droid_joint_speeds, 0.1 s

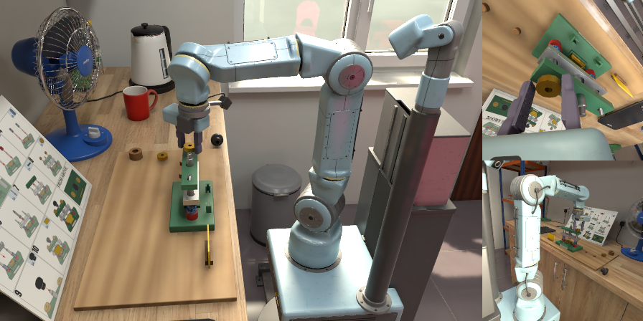R joints 35 -7 38 100 -28 103 -83, 386 45 153, 0 0 -100, -80 60 0, 37. Torso joints 327. Base. Camera 358 889 664, -8 -84 -54, -100 8 1

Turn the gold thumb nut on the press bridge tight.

[-0.22, -0.03, -0.30, 0.04, -0.01, 0.00, -1.90, 0.49, 0.000, 0.000, 0.000, 0.00]
